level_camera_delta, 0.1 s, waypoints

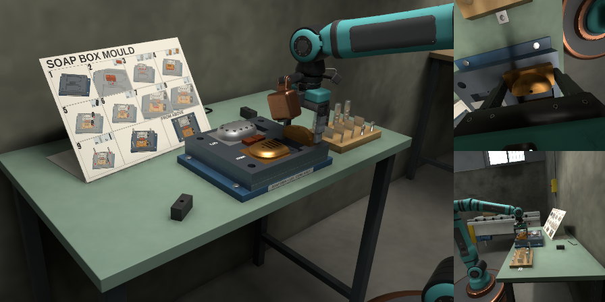R 206 425 1044, 0 100 0, 65 0 -76, 92. Camera 1332, 1 42 91, 100 -3 0

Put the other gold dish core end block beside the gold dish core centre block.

R500504499500500500512
